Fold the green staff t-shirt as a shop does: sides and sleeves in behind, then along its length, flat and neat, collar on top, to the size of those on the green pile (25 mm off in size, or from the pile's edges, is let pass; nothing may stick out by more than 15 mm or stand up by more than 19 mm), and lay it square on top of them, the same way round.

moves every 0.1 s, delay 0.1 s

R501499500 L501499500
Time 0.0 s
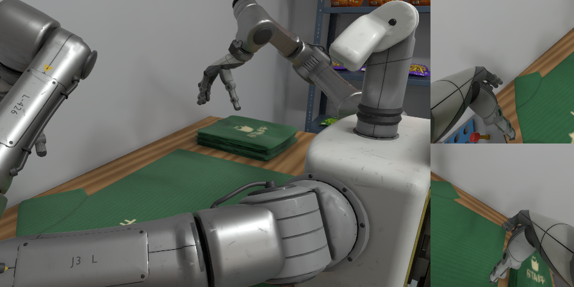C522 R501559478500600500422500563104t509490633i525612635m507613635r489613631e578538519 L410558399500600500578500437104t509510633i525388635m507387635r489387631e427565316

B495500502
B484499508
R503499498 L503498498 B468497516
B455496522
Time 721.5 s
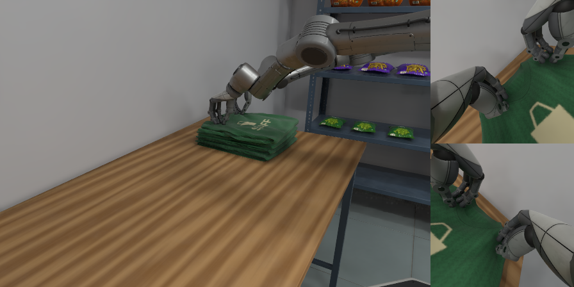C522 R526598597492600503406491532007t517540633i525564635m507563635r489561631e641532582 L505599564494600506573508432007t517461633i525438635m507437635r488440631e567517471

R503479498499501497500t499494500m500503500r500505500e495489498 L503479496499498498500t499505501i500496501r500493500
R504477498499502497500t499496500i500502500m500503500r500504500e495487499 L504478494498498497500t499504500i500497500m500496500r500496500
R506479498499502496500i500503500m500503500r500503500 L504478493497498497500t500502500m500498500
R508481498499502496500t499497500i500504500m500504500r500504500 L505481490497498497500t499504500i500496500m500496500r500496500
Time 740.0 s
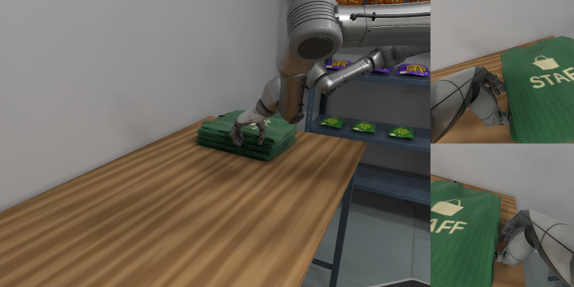C522 R567604587481595475428504569030t515528634i525573635m507574635r489575632e681538602 L530602519514595528594497465051t513483634i525415636m507416635r489414632e548507420

R499498496 L502498501
R498498495 L502499502
R498497495 L502499502
R499497496 L502499501
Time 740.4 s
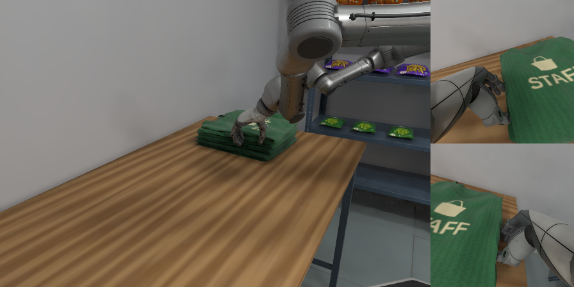C522 R566603585481595475428504569030t515528634i525573635m507574635r489575632e680539602 L530602520514595528594497465051t513483634i525415636m507416635r489414632e549507421

R499497496 L502498501
R499497496
hold
R500499498 L501499500
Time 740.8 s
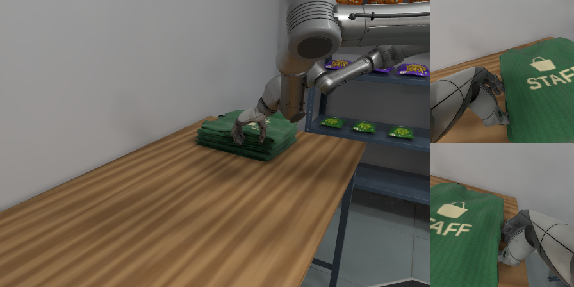C522 R566602584481595475428504569030t515528634i525573635m507574635r489575632e679538602 L531602521514595528594497465051t513483634i525415636m507416635r489414632e549507421

hold
hold
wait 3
R502499501 L500499497
R503499503 L499499496
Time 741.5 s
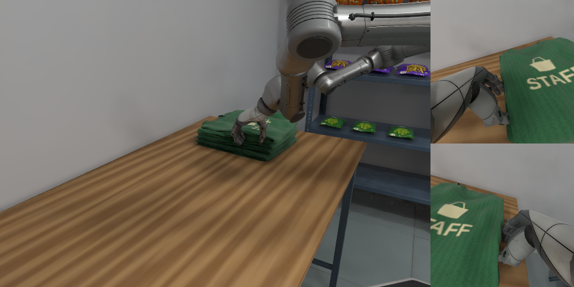C522 R565602584481595475428504569030t515528634i525573635m507574635r489575632e679538602 L531602521514595528594497465051t513483634i525415636m507416635r489414632e549507422

R505499506 L498499494
R506498508 L497499493
R506498508 L496498492
R506498508 L496497492
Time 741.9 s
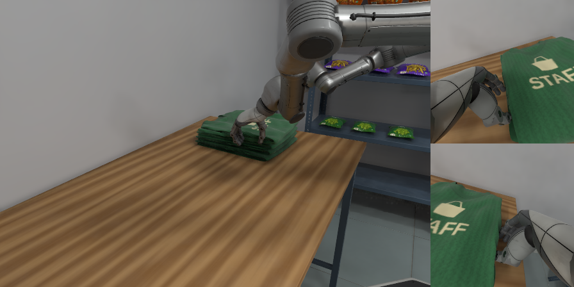C522 R567602586481595475428504569030t515528634i525573635m507574635r489575632e681538602 L530602519514595528594497465051t513483634i525415636m507416635r489414632e548507420

R505498506 L497497493
R504496504t500499500i500501500m500501500r500501500 L498496495
R503493502501500499500 L499493497499500501500e500491504
R502489502502499499500t500498500i500502500m500502500r500502500 L499490498498500501500i500501500r500501500
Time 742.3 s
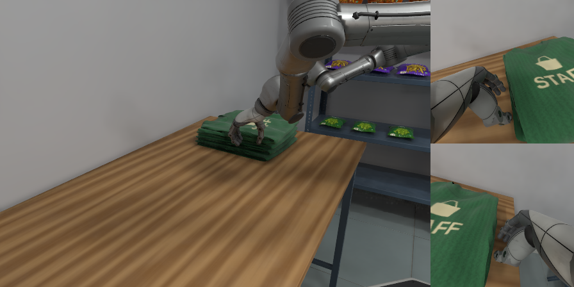C522 R569602589481595475428504569030t515528634i525574635m507574635r489575632e683537603 L528601517514595528594497465051t513483634i525415636m507416635r489414632e548506417

R502487501503499499500 L499488498497500501500
R502486501503499498500t500498500i500502500r500502500 L499488498497499502500
R501485500503499498500m500501500 L499487499497500502500t500499500m500501500
R500486499504499498500t500498500i500502500m500502500e492487502 L499488500496500502500i500501499r500501500
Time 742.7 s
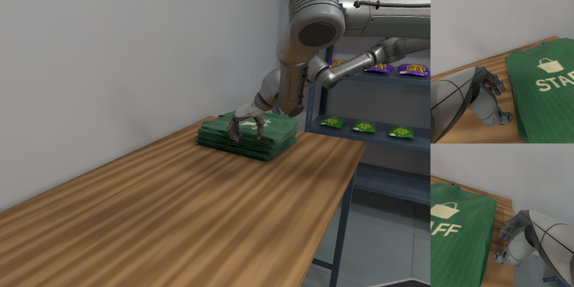C522 R569597590483596478427503569034t514526634i525576635m507576635r489577632e683533604 L527597516512596525594497465051t513483634i525416636m507416635r489415632e549500419

R500487498504499498500r500501500e491489501 L499489501496500502500t500496500i500503500
R499488497504500498500t500498500i500502500r500502500 L500489503496500503500t500499500i500501500m500501500r500502500
R498489495504500497500m500501500 L501489504496500503500t500498500i500501500r500501500
R497490494505499497500t500498500i500502500m500502500r500502500 L503490506495500503500t500500501m500501500r500501500
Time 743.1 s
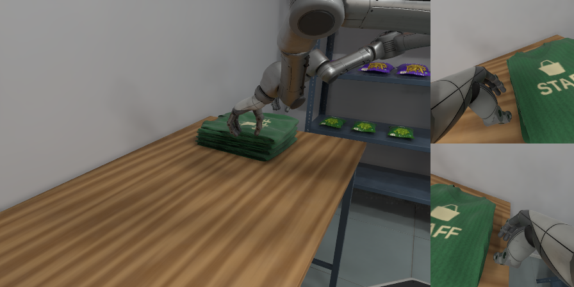C522 R569592590486598483427501568038t514524634i525578635m507578635r489578632e681529605 L526592517509598520594499466047t514480634i525418636m507417635r489416632e549495422

R497489493505499497500 L503491507495499503500t500497500i500502500r500501500
R496490492505499497500t500498500 L503490508495499503500t500493499i500505500m500502500r500502500
R496490491505499497500i500501500 L504491508495500503500t500499500i500500501m500501500e505489522
R496492491505500497500m500501500r500501500 L503492507495500503500t500502500i500499500m500501500e505490520
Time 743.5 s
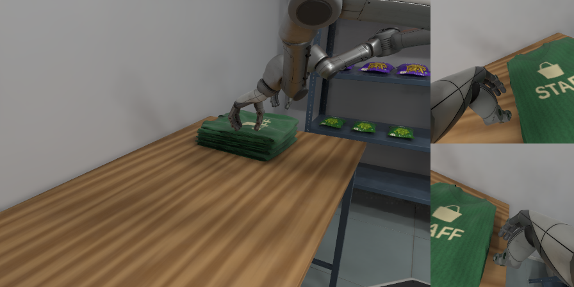C522 R568588588491599490426500567041t514522634i525580635m507580635r489580632e676526604 L527589520505599513594500466042t514477634i525420635m507418635r489418632e550490428

R497494493504500498500 L503494506496500502500m500501500e505492519
R498496494503500498500 L502496503497499502500e503497512
R499497496 Le502499508
hold
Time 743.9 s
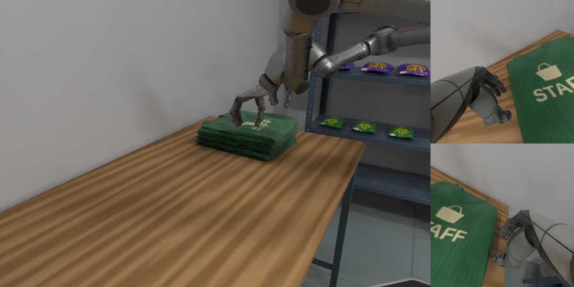C522 R566586586494600496426498567043t514521634i525580635m507581635r489581632e672525603 L528586522501600507594501467043t514479634i525419635m507419635r489419632e552486434

L501499499
hold
Lt500499500
R501500499 L501500500i500501500
R500501497501500500500 L501501501499500501500i500502500m500501500r500502500
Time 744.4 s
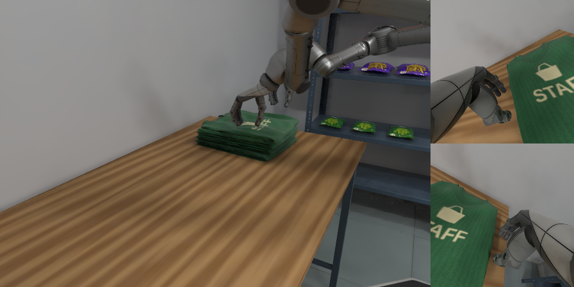C522 R566586585494600496426499567043t514521634i525580635m507581635r489581632e671525603 L528586522501600507594502467043t514479634i525419635m507419635r489419632e552486435

R499502496502500499500 L502502503498500501500t500496500
R498503495502500499500r500499500 L502503504498500501500t500499500
R498504495503500498500m500499500 L503504505498499502500t500498500i500501500r500501500
R498506494503500498500 L503506505497499502500t500493499i500505499m500503500r500502500
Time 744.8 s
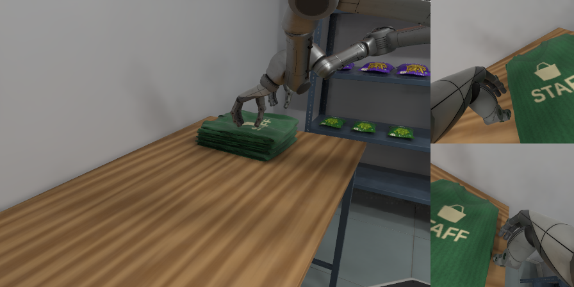C522 R565587584496600498426498567043t514521634i525580635m507581635r489581632e670526602 L528588524500600505594502467039t514476634i525421635m507420635r489421632e553487438

R498506495 L503506505497499502500t500499500i500502500
R499506495502500499500 L502506503t500497500i500502500m500501500r500502500
R500506496 L502506502t500502500i500499500m500501500
R500506497 L501506501t500498500i500501500
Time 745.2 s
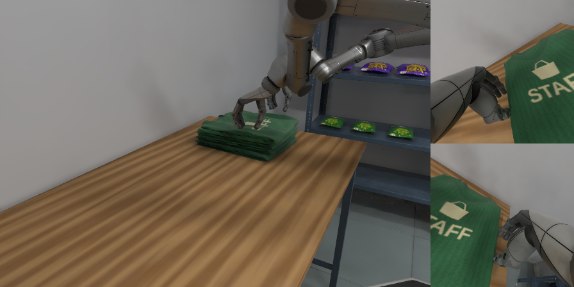C522 R565590583498600502426497567043t514521634i525580635m507580635r489580632e667527600 L529591526497600501595503468033t515473634i525424635m506423635r489423632e554489443

R500507498 L501506500t500502500i500500501
R500506498 L501506500t500501500m500501500
R500507498 L501506500
R500507499e496504497 L501506500i500500499
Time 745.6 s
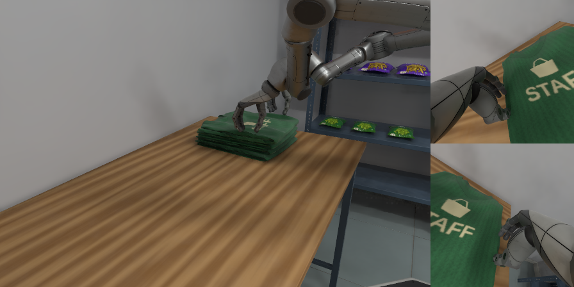C522 R564593582498600502426497567043t514521634i525580635m507580635r489580632e666529600 L529594526497600501595503468034t515474634i525424636m506424635r489423632e554491444

R501507499e497502498 L501506499
R501505499 L501506499500499501500
R501504499 L501504499
R501503499 L500502499500500500500t500498500i500501500r500503500
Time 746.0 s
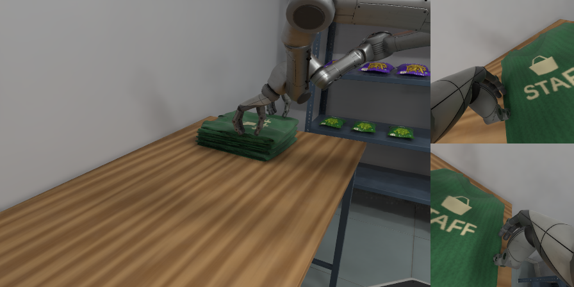C522 R564596582498600502426497567043t514521634i525580635m507580635r489580632e666530599 L529596526497600501595503469034t515474634i525424635m506424635r489423632e554494444

L500501499t500493499i500504500m500502500r500506500
Lt501489498i499506499m500503499
Lt500491498m500503499
Lt500497500m500502500r500503500
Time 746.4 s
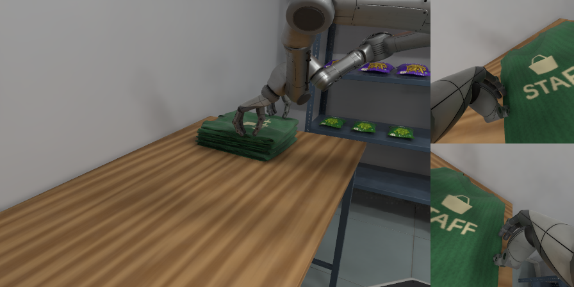C522 R564597582498600502426497567043t514521634i525580635m507580635r489580632e666531599 L529597527497600501595503469022t516466632i524429634m506427634r489429632e554494445

Lt499502501i500500501
Lt499504501
Lr500502500
Li501500500m500501500
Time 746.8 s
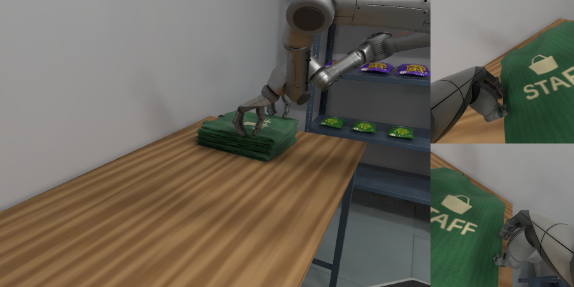C522 R564597582498600502426497567043t514521634i525580635m507580635r489580632e666531599 L529597527497600501595503469022t516467633i524429635m506428635r489431632e554494445

hold
Lt499501501
L501498499i500499500
R500496499 L501496499t499502500i500498500m500499500r500498500
R501492499r500501500 L501492499t500502500r500496500
R501488499 L501488499t499506500i500495500m500495500r500491500e502490502
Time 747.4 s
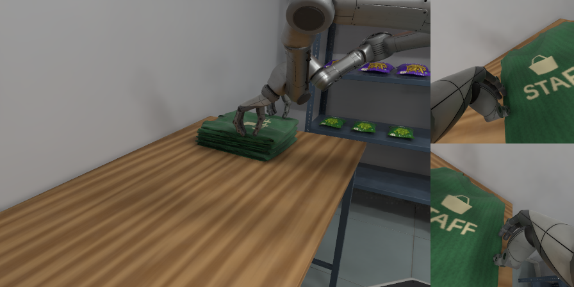C522 R564597582498600502426497567043t514521634i525580635m507580635r489580632e666531599 L529597526497600501595503469024t515469634i525428635m506429635r489432632e554494445

R501485499t500499500i500501500m500501500 L501485498500501500500t499503500i500498500m500498500r500494500
R502482499 L501483498t499505500i500496500m500495500r500494500
R503482499t500498500i500502500m500502500r500502500 L501482496t500502500i500498500m500498500r500498500
R506482500 L502482494500501500500t499505500i500495500m500495500r500495500
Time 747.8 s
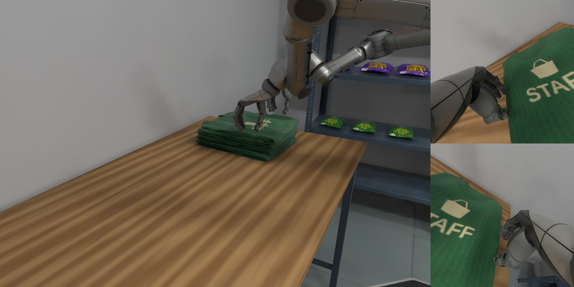C522 R565591582498600502426497567044t514521634i525581635m507580635r489581632e666528600 L529591526497600501595503468033t515474634i525425635m506425635r489424632e554489444

R510483501500499500500t500498500m500502500 L504483490t500502500i500498500m500498500r500498500
R513483502t500498500i500502500m500503500r500502500 L505484487t499505500i500496500m500496500r500495500
R516484503m500502500 L506485484500501499500t500502500i500498500m500498500r500498500
R518486502t499497500i500503500m500503500r500503500e512487507 L507486483t499505500i500495500m500495500r500495500e500486487
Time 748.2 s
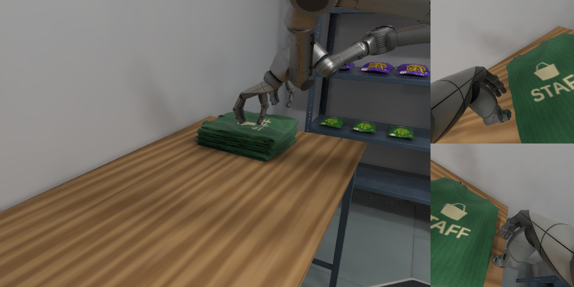C522 R568584583497600502425497566048t513519634i525583635m507583635r488583632e670524602 L530584523497600501594503467041t514478634i525420635m506420635r489420632e554484439

R519487503500499499500t500498500i500501500m500501500r500502500e514488507 L507486481t500502500i500498500m500498500r500499500
R519488503t499497500i500503500m500503500r500503500e513489506 L507488481499501500500t499504500i500496500m500496500r500496500
R519490503t500499500i500501500m500501500r500501500e515492506 L507490481t500502500i500499500m500499500r500498500
R519491502500499500500t499497500i500503500m500503500r500503500 L507492482500502500500t499504500i500496500m500496500r500495500
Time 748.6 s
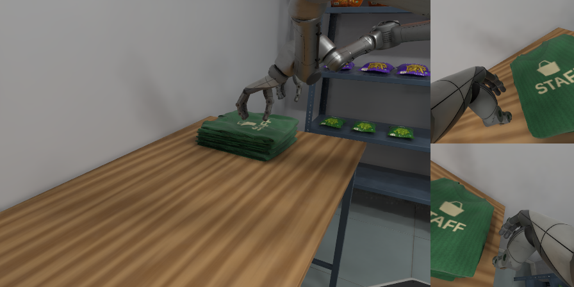C522 R575579584498600502425497566053t513516634i525585635m507586635r488586632e677519606 L533579516497600501594503466049t513482634i525416635m507416635r489416632e554478432

R518493501500498500500t500499500i500501500m500501500r500501500 L508493482500502500500t500501500i500499500m500499500r500499500
R518493500500497500500t499497500i500503500m499503500r500503500 L509494483500503500500t499504500i500496500m500496500r500496500
R519494500500497500500t500499500i500501500m499501500r500501500 L509494483500503501500t500501500i500499500m500499500r500499500
R519494500501496501500t499497500i500503500m500503500r500503500 L510494482500504501500t499504500i500496500m500496500r500496500
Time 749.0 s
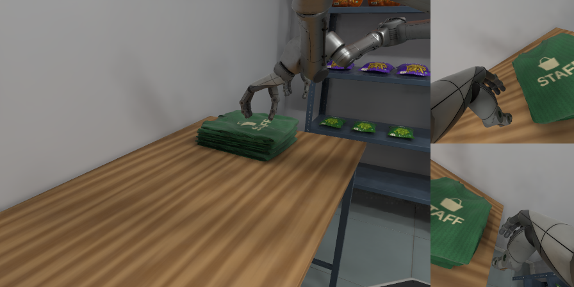C522 R583576585497600502423497564058t513514634i525588635m507588635r488589632e684516608 L536576509497600501593503463055t513485634i525413635m507413635r489412632e553475424

R519494500502495502500t500499500i500501500m500501500r500501500 L511494482501505502500t500501500i500499500m500499500r500499500
R520495499502494502500t499497500i500503500m500503500r500503500 L511495481501506502500t499504500i500496500m500496500r500496500
R521496498501494502500t500499500i500501500m500501500r500501500 L511497481501506502500t500501500i500499500m500499500r500499500e500500481
R519497499501495502500t499497500i500503500m500503500r500503500 L510498483501505502500t499503500i500497500m500497500r500497500e500500483
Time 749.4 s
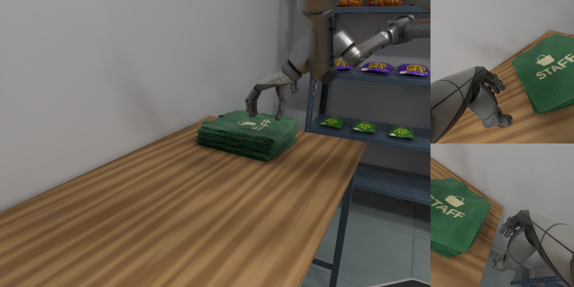C522 R591574586495600504419493558063t512512634i525590635m506590635r488591632e694514610 L540574502494600503590507456062t512488634i525410635m507410635r489409632e553475415

R517498499501495502500t500499500i500501500m500501500r500501500 L509498485501505502500t500501500i500499500m500499500r500499500e500502484
R513499499501496501500t500498500i500502500m500502500r500502500 L507499488501504502500t500503500i500498500m500498500r500498500e500502488
R509499499501497501500 L505500491501503501500e500502492
R505499500 L503500495e499502495
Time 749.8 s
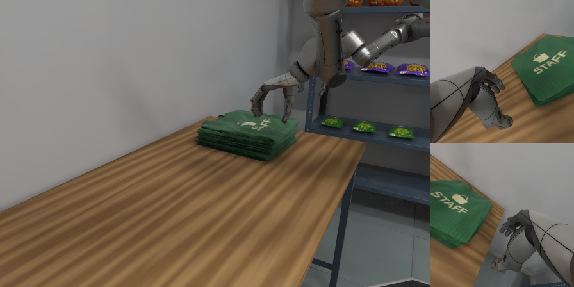C522 R597573585492600505415490552067t512510634i525592635m506593635r488593632e702513611 L543573496491599505586510450066t512490634i525408635m507408635r489407632e553475408

Rt500499500
Li500499500
hold
hold
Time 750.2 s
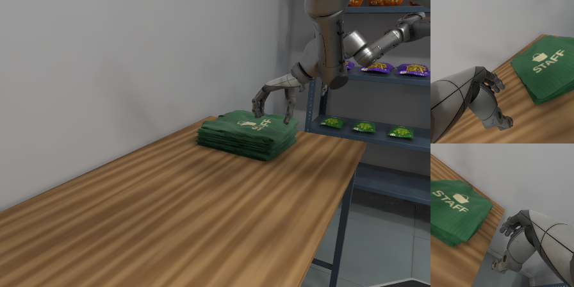C522 R599573586491599506415489551069t512508634i525593635m506593635r488594632e704512611 L544573495491599505585510449069t512492634i525407635m507407635r489406632e553475407

hold
hold
hold
hold
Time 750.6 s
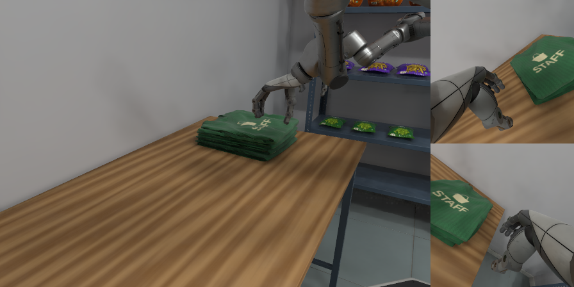C522 R599573586491599506415489551069t512508634i525593635m506593635r488594632e704512611 L544573495491599505586510449069t512492634i525406635m507407635r489406632e553475407

hold
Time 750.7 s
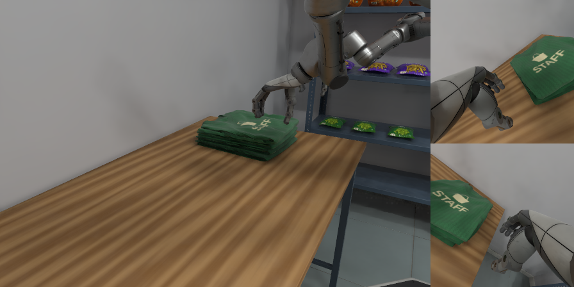C522 R599573586491599506415489551069t512508634i525593635m506593635r488594632e704512611 L544573495491599505586510449069t512492634i525406635m507407635r489406632e553475407

L501499499
done
